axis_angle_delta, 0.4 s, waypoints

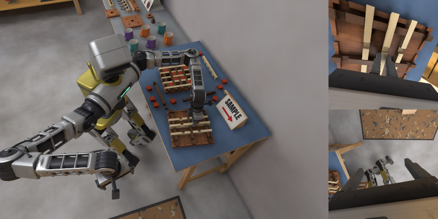R 314 -345 192, 0 0 -100, -50 -86 0, 110. L 460 135 47, 10 -14 -98, 58 -79 18, 13. Base. Camera 548 -437 983, -25 50 -83, 87 49 3

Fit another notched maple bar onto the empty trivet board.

right position: 0.0 0.0 0.0
left position: -0.1 0.1 -0.4; rotation: 0.82 0.57 0.00 3.3; gripper: 0.0
base: 0.0 0.0 0.0
